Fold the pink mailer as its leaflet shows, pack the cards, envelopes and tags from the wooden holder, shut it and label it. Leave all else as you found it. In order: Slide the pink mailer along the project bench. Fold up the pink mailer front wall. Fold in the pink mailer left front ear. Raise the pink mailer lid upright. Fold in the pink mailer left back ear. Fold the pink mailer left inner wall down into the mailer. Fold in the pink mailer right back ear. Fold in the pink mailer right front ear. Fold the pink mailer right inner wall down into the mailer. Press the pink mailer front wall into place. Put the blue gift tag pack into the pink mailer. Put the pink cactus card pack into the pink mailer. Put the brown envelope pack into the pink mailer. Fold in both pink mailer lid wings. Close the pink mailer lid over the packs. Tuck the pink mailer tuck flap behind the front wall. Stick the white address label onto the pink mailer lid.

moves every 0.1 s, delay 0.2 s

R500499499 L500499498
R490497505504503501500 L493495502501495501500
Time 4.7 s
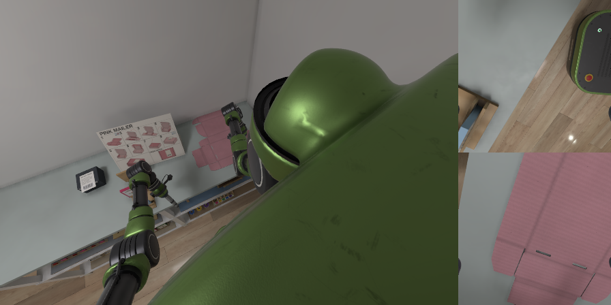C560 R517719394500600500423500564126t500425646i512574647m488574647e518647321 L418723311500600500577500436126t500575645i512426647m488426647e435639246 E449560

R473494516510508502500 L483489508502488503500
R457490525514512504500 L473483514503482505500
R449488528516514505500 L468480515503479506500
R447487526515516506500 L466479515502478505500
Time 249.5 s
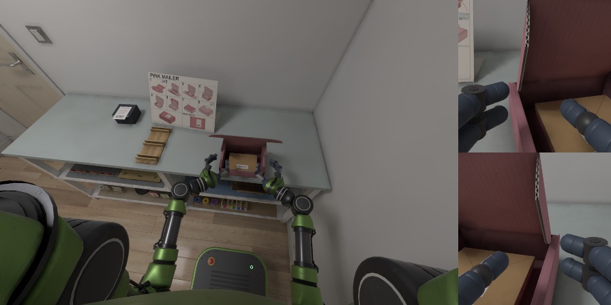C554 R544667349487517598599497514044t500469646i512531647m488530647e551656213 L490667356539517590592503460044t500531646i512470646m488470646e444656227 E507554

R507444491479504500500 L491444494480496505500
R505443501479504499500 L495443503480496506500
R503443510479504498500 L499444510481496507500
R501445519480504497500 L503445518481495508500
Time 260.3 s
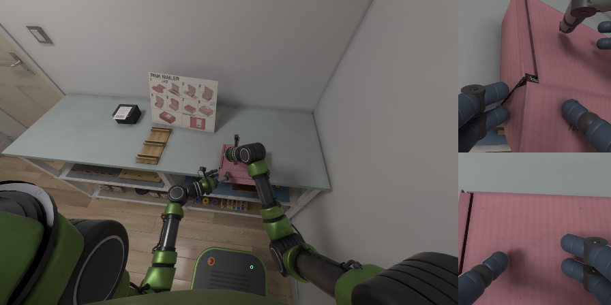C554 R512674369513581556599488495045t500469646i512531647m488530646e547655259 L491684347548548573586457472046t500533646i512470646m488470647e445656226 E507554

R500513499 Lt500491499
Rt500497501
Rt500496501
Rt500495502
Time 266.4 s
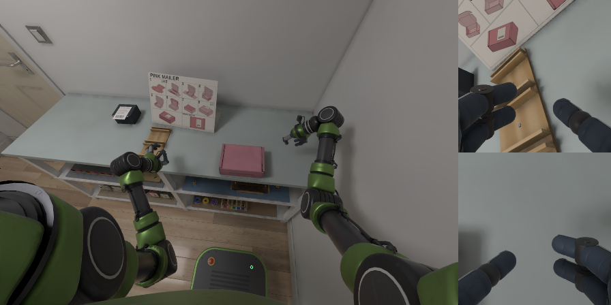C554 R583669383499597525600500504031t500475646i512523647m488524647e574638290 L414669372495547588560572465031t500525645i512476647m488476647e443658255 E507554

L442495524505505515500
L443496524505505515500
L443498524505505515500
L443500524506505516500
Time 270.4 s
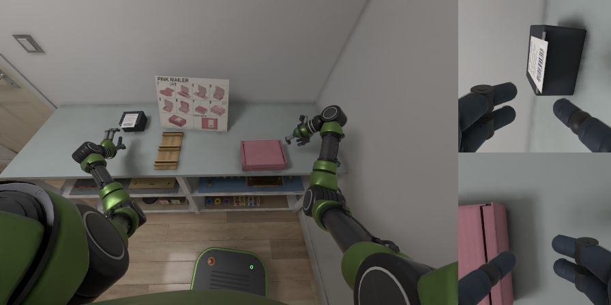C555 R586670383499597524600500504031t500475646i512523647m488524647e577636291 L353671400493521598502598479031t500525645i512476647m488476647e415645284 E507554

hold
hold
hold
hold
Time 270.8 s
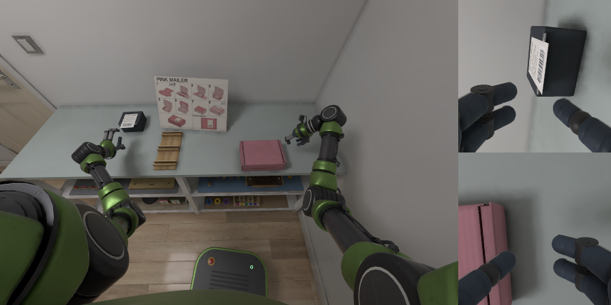C554 R585669383499597525600500504031t500475646i512523647m488524647e576636291 L352671399493521598502598479031t500525645i512476647m488476647e414645284 E507554

hold
hold
hold
L501505513
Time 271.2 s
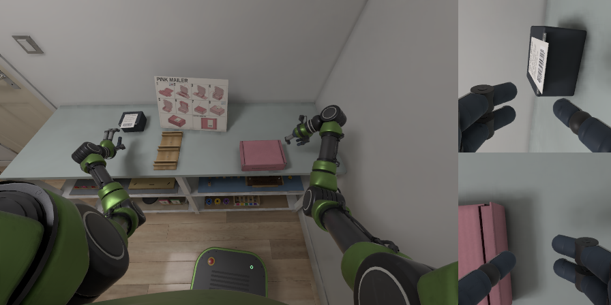C555 R585669383499597524600500504031t500475646i512523647m488524647e576636291 L352671399493521598502598479031t500525645i512476647m488476647e414645284 E507554

L502510527
L503513537500501500500
L502513537
L501510532500501501500
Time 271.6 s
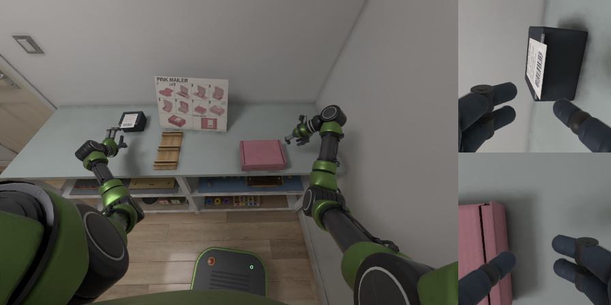C554 R585669383499597525600500504031t500475646i512523647m488524647e576636291 L353673405493521598502598479031t500525645i512476647m488476647e413644287 E507554

L500507528
L500505524
L500503521
L500502514
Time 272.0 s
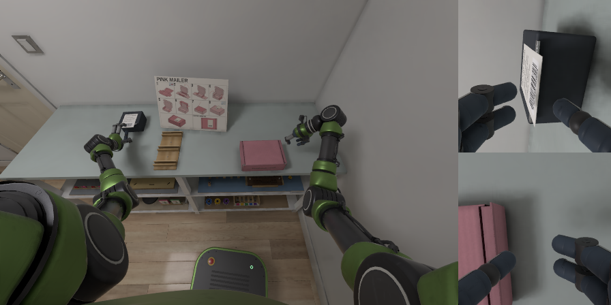C555 R585669383499597525600500504031t500475646i512523647m488524647e576636291 L353677416494521598501598479031t500525645i512476647m488476647e409636296 E507554

hold
L500499501
hold
hold
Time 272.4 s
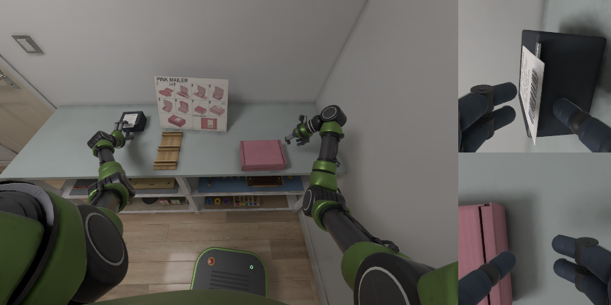C555 R585669383499597524600500504031t500475646i512523647m488524647e576636291 L353678421494521598501598479031t500525645i512476647m488476647e406630302 E507554

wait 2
Lt500495500i500505500m500506500
hold
Lt500495500i500505500m500506500
Lt500495500i500505500m500506500
Lt500495500i500505500m500506500
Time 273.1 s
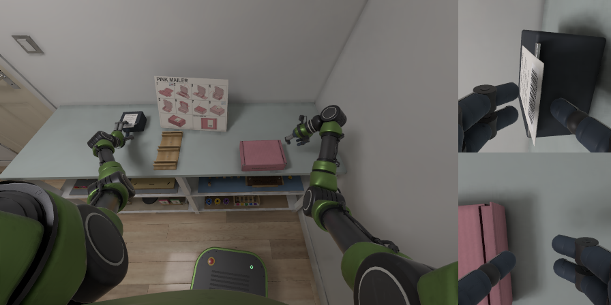C555 R585669383499597524600500504031t500475646i512523647m488524647e576636291 L353678422494521598501598479025t500522645i512479647m488480647e406630302 E507554

Lt500495500i500505500m500506500
Lt500495500i500505500m500506500
Lt500495500i500505500m500506500
Lt500495500i500505500m500506499
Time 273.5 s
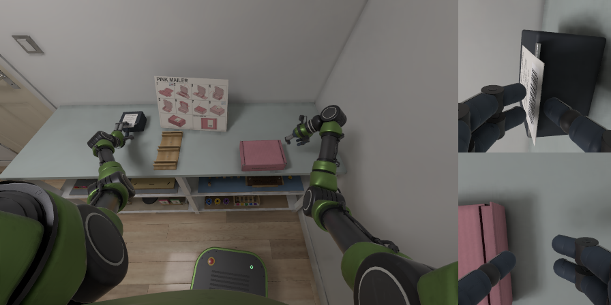C555 R585669383499597525600500504031t500475646i512523647m488524647e576636291 L353678422494521598501598479013t500516645i512485647m488487647e406630302 E507554

Lt500495500i500506500m500506499
Lt500495500i500506500
Lt500495500i500505500m500501500
Lt500496498i500503498m500504498
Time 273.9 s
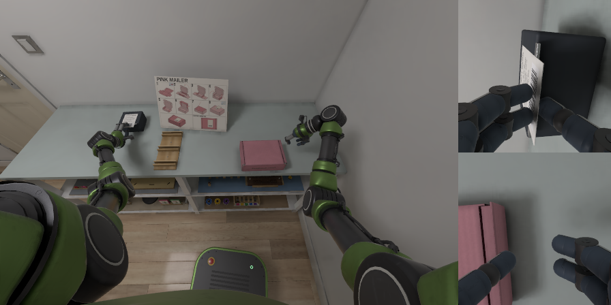C555 R585669383499597524600500504031t500475646i512523647m488524647e576636291 L353678422494521598501598479001t500510645i512491647m488493647e406630302 E507554

Lt500492495i500506496m500508496
Lt500488493i500509495m500511495
Lt500489494
Lt500489495
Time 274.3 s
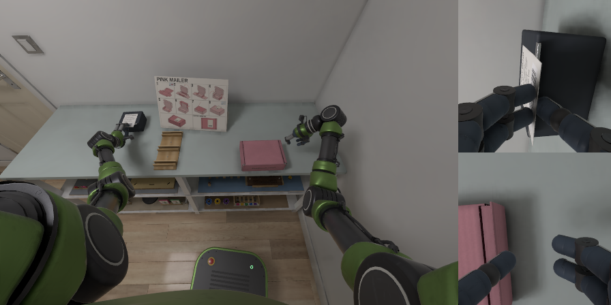C555 R585669383499597524600500504031t500475646i512523647m488524647e576636291 L353678422494521598501598479000t500508645i512493646m488493647e406630302 E507554

hold
L501498498
L501497498
L501493499
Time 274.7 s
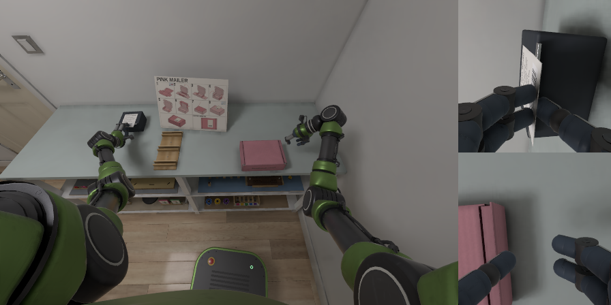C555 R585669383499597525600500504031t500475646i512523647m488524647e576636291 L353678422494521598501598479000t500507644i512494646m488494646e406630302 E507554

L501488499
L502481497
L502474494
L505471486
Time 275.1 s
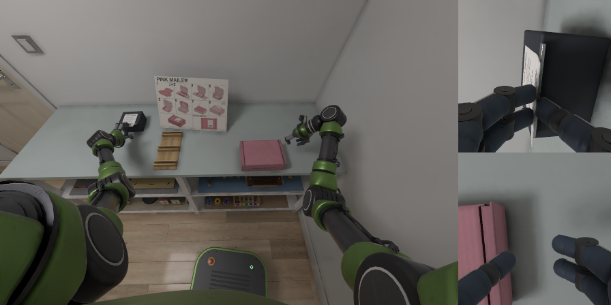C555 R585669383499597524600500504031t500475646i512523647m488524647e576636291 L353677422494521598501598479000t500507644i512494646m488494646e406630302 E507554

L508469478501500500500
L514475467502501500500
L520481457503502500500
L528488450503503500500
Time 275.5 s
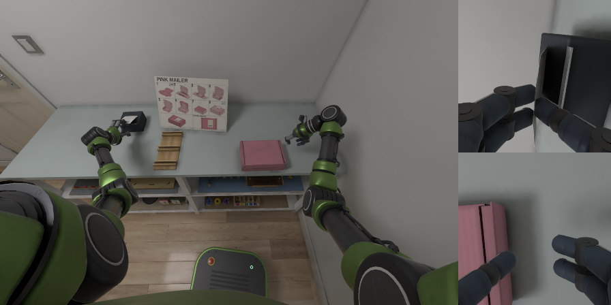C555 R585669383499597525600500504031t500475646i512523647m488524647e576636291 L354668418494521598501598479000t500507644i512494646m488494646e409635298 E507554

L535493449503503500500
L542495452
L549497458
L555498465501501500500
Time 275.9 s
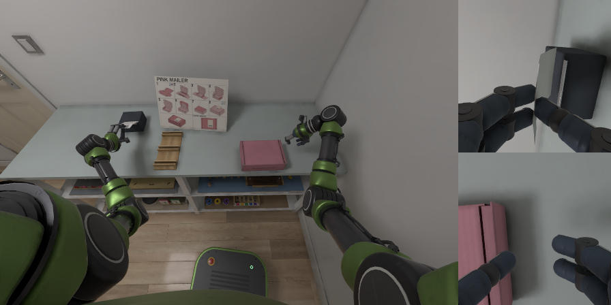C555 R585669383499597524600500504031t500475646i512523647m488524647e576636291 L362663403496519598501598481000t500507644i512494646m488494646e418647284 E507554

L558499470
L560500476
L562500481t500491496m500511495
L564501487
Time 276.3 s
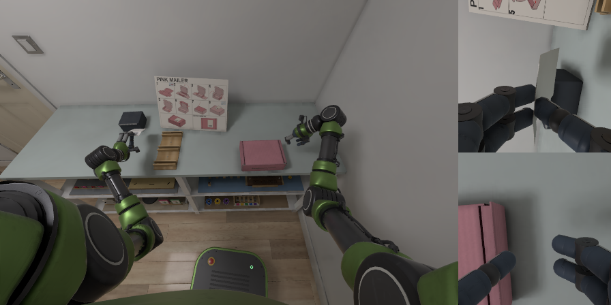C554 R585669383499597524600500504031t500475646i512523647m488524647e576636291 L379662390497518598501598482000t500507644i512494646m488494646e430655270 E507554

L565500490
L565501492
L565500492
L565501492
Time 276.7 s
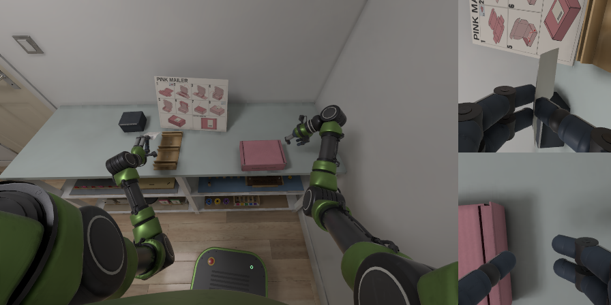C554 R585669383499597524600500504031t500475646i512523647m488524647e576636291 L401663384497518598501598482000t500507644i512494646m488495646e441658258 E507554

L565501492501501500500
L565501492
L565501491
L565501492
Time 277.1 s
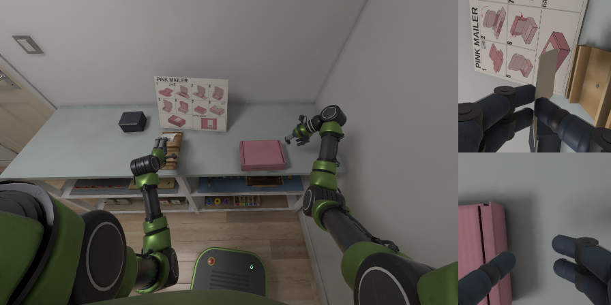C554 R585669384499597524600500504031t500475646i512523647m488524647e575636291 L421663382497518598500598482000t500507644i512494646m488495646e446659249 E507554

L565501492
L565501492
L565501492
L565500492
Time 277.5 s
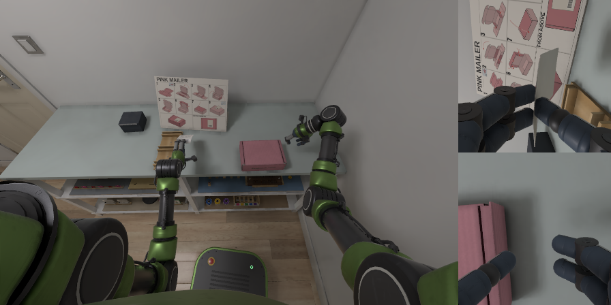C554 R585669384499597524600500504031t500475646i512523647m488524647e575636291 L446664379497517598500599483000t500507644i512494646m488495646e446658243 E507554

L565501492
L565501492501500500500
L565501492
L565501492
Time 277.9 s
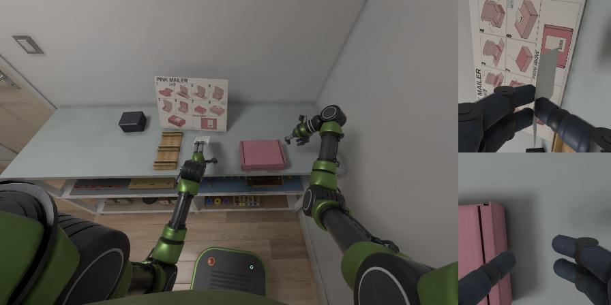C554 R585670384499597524600500504031t500475646i512523647m488524647e575636291 L469664376497517599500599483000t500507644i512494646m488495646e444658244 E507554

L565500492
L564501492500501500500
L565501492
L565501492
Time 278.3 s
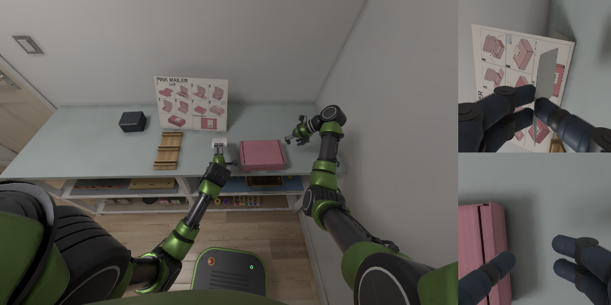C554 R585670384499597525600500504031t500475646i512523647m488524647e575636291 L491665373497516599500599484000t500507644i512494646m488495646e447659250 E507554

L565500492
L564500492
L564501492
L562502492
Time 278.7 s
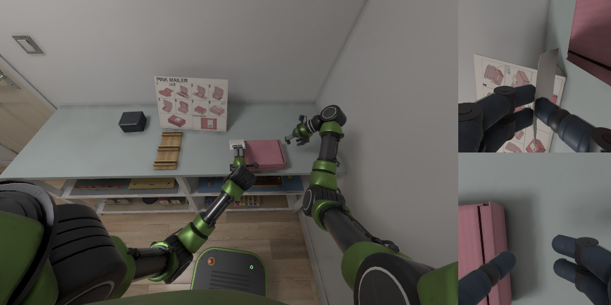C554 R585670384499597525600500504031t500475646i512523647m488524647e575636291 L514665370497516599500599484000t500507644i512494646m488495646e455658258 E507554

L558502493
L553504495
L548505496
L537505497
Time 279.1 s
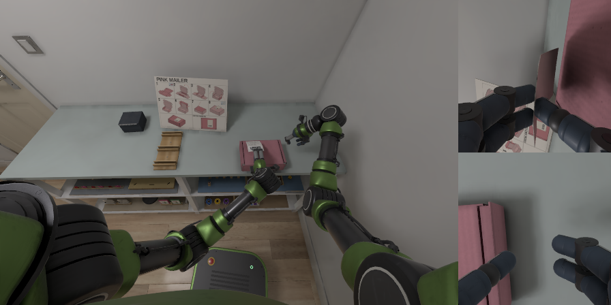C554 R585670383499597525600500504031t500475646i512523647m488524647e575636291 L536666367497516599500599484000t500507644i512494646m488495646e468654265 E507554

L522502498
hold
hold
hold
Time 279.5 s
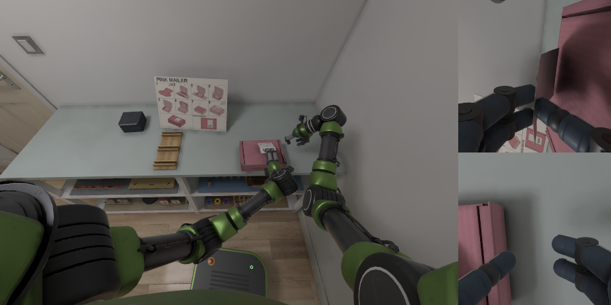C554 R584670383498597525600500504031t500475646i512523647m488524647e575636291 L550668366497516599500599484000t500507644i512494646m488495646e478650269 E507554

hold
hold
hold
L497500499
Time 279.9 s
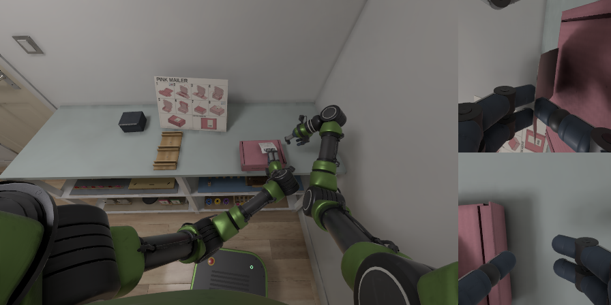C554 R585670383498597525600500504031t500475646i512523647m488524647e575636291 L550668366497516599500599484000t500507644i512494646m488495646e478650269 E507554

hold
hold
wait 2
R477495501497500500500 L499502500495500500500
R455491503493501500500 L499506500490500499500t500492496m500512494
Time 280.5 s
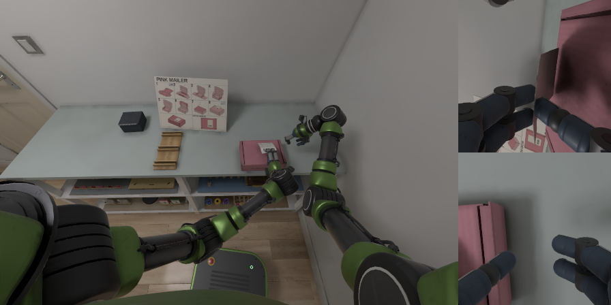C554 R585670383498597525600500504031t500475646i512523647m488524647e575636291 L550668366498516599500599484000t500507644i512494646m488495646e478651269 E507554

R438488505491501500500 L499508500485500499500
R446490504492501500500 L498508500484500499500
R467494502 L499505500
L499502499494500500500
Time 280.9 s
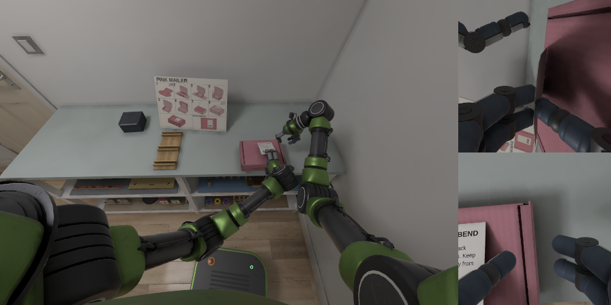C554 R570667385499599517600501503031t500475646i512523647m488524647e570635294 L550671366498528596501596472000t500507644i512494646m488495646e479650270 E507554

hold
L500499499
hold
hold
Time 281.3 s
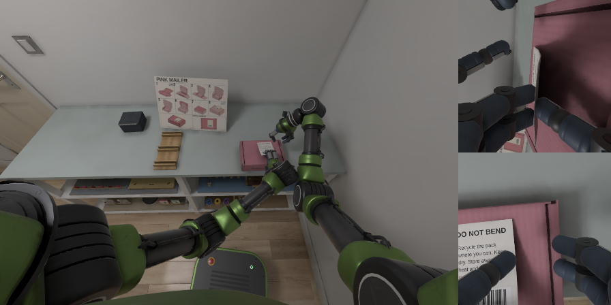C554 R565666385498599514600501503031t500475646i512523647m488524647e567634296 L550672366498535594500594465000t500507644i512494646m488495646e480649272 E507554

hold
R498498499
R498498499
hold
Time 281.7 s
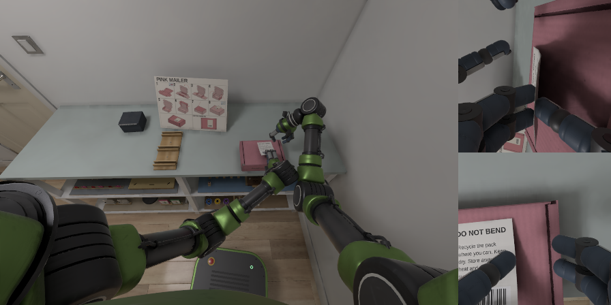C554 R565666385498599515600501503031t500475646i512523647m488524647e567634296 L550672367498535594500594465000t500507644i512494646m488495646e480649272 E507554

R498499499
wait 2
R495498500498499506500 L499501499497500499500
R491497500496499513500 L499503500494500499500
R488496501495499518500
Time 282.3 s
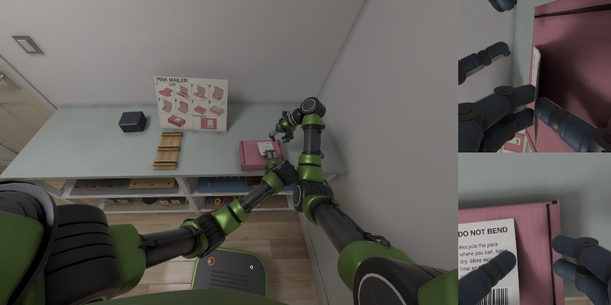C554 R565666385498599515600501503031t500475646i512523647m488524647e567634296 L550672367498535594500594465000t500507644i512494646m488495646e480649272 E507554

R487496501494499519500
R486496500494499519500 L499500499499500500500
R486496500495499519500
R486497500495499520500
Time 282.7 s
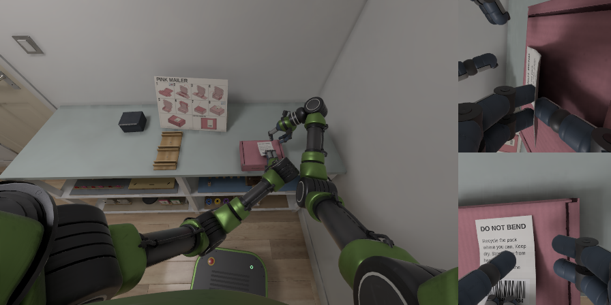C555 R561665386481598509598519504031t500475646i512523647m488524647e570631298 L550673367498540592501592460000t500507644i512494646m488495646e481648273 E507554

R486498501495498519500
R482501500496499516500
R477506500497499512500
R473512498
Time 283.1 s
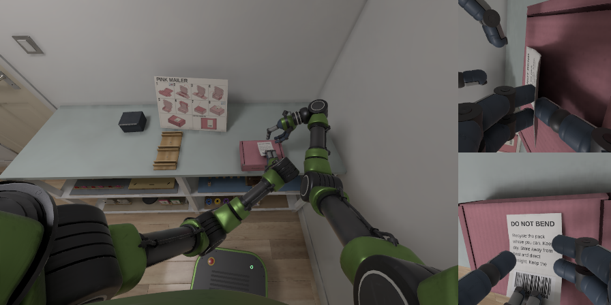C554 R556664386459591503591541503031t500475646i512523647m488524647e573627301 L550673367498540591501591460000t500507644i512494646m488495646e481648273 E507554

R473516498499499504500
R480518498
R488518498
R495518499
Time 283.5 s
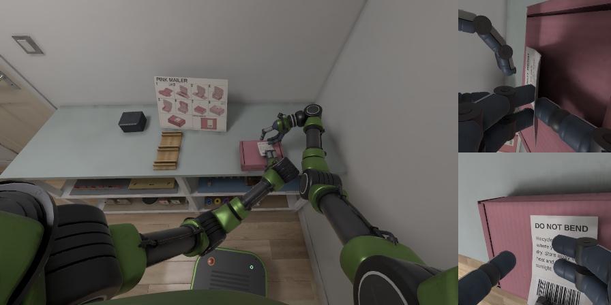C555 R549667386449586500586551503031t500475646i512523647m488524647e571627302 L550673367498540591501591460000t500507644i512494646m488495646e481648273 E507554

R498517498
R499511499
R499506498
hold
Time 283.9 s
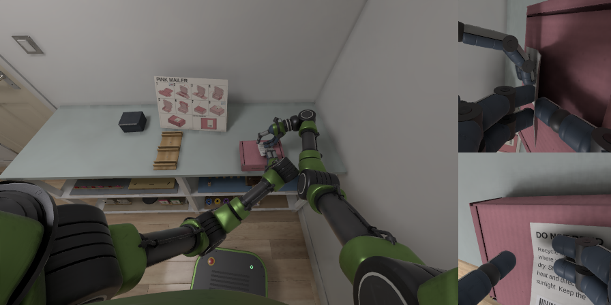C554 R545674386448585499585552503031t500475646i512523647m488524647e570627303 L550673367498540591501591460000t500507644i512494646m488495646e481648273 E507554

Ri500503501m500505502
Ri500504501m500506502
Ri500505501m500507502 Lt500494498i500505498m500509496
R498504498m500508503 L499498500t500498499i500502499m500503499
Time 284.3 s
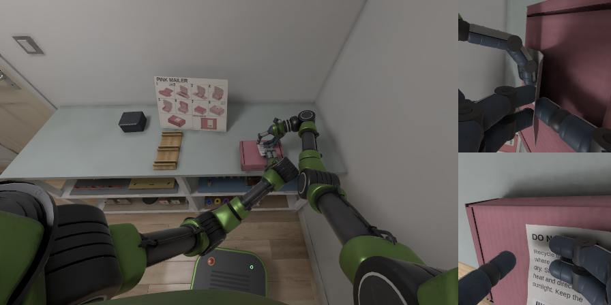C554 R545675386448586500586552503028t500475646i512521646m488520645e570626303 L550673367498540591501591460000t500507644i512494646m488495646e481648274 E507554

R498505498i500506502m500509503 L499497500t500501500i500499500m500499500
Ri500507502m500510503 L499495500t500502500i500498500m500498500
R498504498m500511503 L499495499t500503500i500496500m500496500
R498500498i500508502m500512503 Lt500504500i500495500m500495500
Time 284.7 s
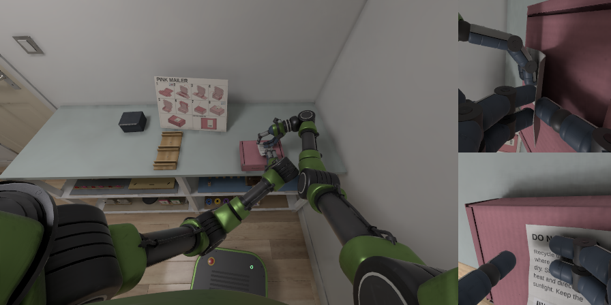C554 R545675387449586500586551503028t500475646i512521646m488520645e570626303 L550673367498540591501591460000t500509645i512494646m488495646e481648274 E507554

R498496498 L499497498t500512499i500487500m500486500
R498492497i500508502m500513503 Lt500514500i500488501
R499489496i500507502 L499498498t500513500
R500490492i500503501 Lt500509500
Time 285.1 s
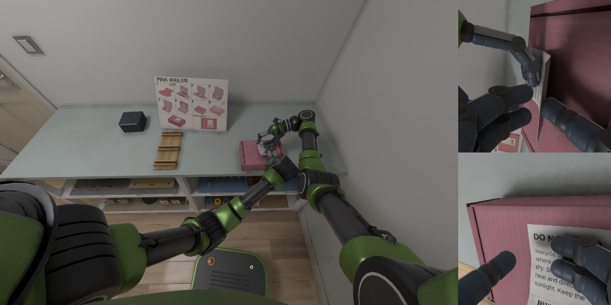C554 R545674386449586500586551503030t500475646i512523646m488522646e570626303 L550672367498540591501591460010t500515645i512488646m488489646e481648274 E507554

R500492488i500497499m500503500
R500496485i500495499m500494499 L499499498t500502500
R499499485i500495499m500492498
R499502488 L499500498t500499501
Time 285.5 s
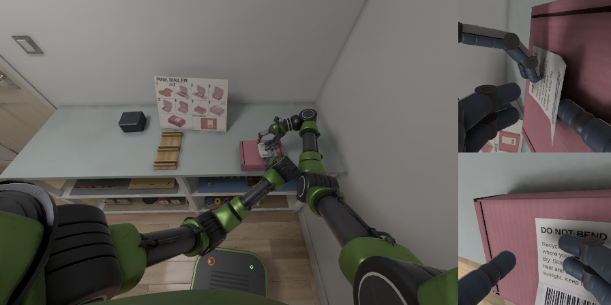C554 R545672384448586500586552503038t500475646i512529648m488532648e570629300 L550671366498540591501591460031t500528645i512479647m488480646e481648273 E507554

R499505491m500496499 L499500498
R499508495 Lt500498501
R499509497 L499499498t500498500
R499510499 Lt500498500
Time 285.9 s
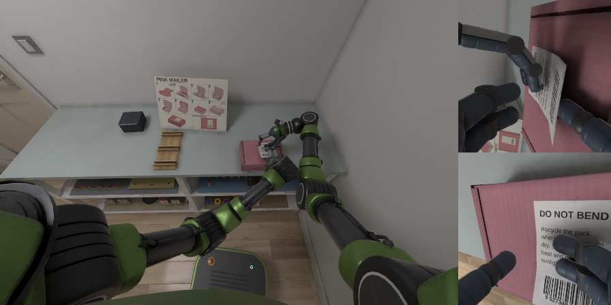C554 R545672380448586500586552503032t500475646i512524647m488525647e569633296 L550671366498541591501591459031t500527645i512479647m488479646e481648273 E507554

R499510499 Lt500497500
R499510499
R498510499i500503501m500504502 L499499498t500496499
Ri500505502 L500499498
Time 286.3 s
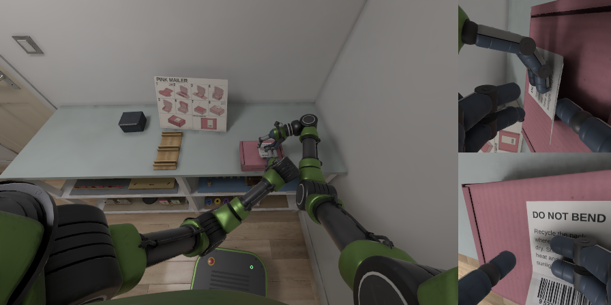C554 R545675380448586500586552503029t500475646i512521646m488521645e570633296 L550671366498540591501591460030t500526646i512479647m488479646e481648273 E507554

Ri500507502m500508503 Lt500496499
Ri500509503m500510504 Lt500496499
Ri500511503m500512504 L499498498t500496499
Ri500512503m500513504 L499498497t500496498
